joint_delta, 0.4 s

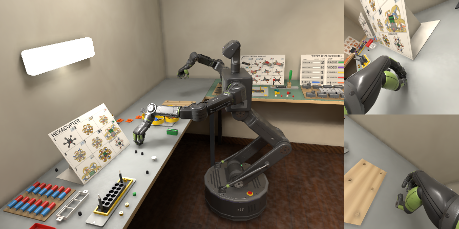R joints 92 86 -63 124 75 -93 54, 399 -393 1009, 1 0 -100, 94 -34 1, 11, tips 17 29 106, 18 65 108, 6 44 74, -10 40 66, -21 39 59. L joints 83 42 -86 67 -134 74 -105, 658 379 835, 4 5 -100, -73 -68 -7, 6, tips 15 -37 124, 23 -57 125, 6 -58 125, -10 -40 62, -21 -40 56. Torso joints 313. Base. Camera 311 1711 1590, 9 -91 -39, -99 -7 -8

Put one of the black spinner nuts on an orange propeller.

R500501500500500500500499t500500500i499500500m500500499r500500500l500500500 L524504506509512525485494t501490497i499504499m500505498r500499495l500499497 B500500500
